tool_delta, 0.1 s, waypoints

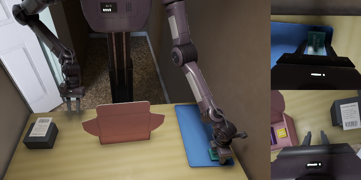R -309 692 575, -2 87 -49, -100 0 5, 33. L 408 803 395, 21 98 1, 2 0 -100, 65. Base. Camera 824, 1 69 72, 100 -1 0

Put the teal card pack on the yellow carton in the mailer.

R499501500500500499500 L500500500500500501497 B500500500
